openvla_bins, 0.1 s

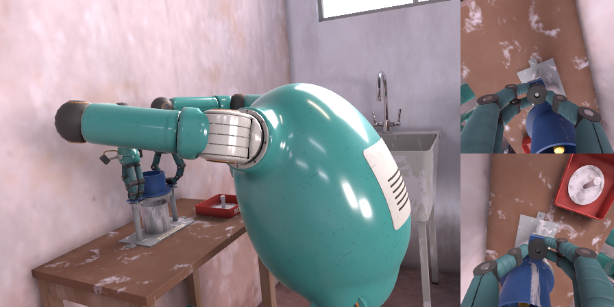R -202 83 1383, 9 98 16, 97 -5 -24, 20, tips 0 -20 144, 12 17 145, -12 18 146. L -288 118 1236, 10 98 17, -56 -8 82, 19, tips 0 20 144, 12 -19 146, -12 -14 145. Base. Camera 454, -10 -98 -17

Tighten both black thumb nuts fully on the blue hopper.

128 128 128 128 128 128 11 128 128 128 128 128 128 128 128 128 128 128 128 128 128 128 9 128 128 128 128 128 128 128 128 128 128 128 128
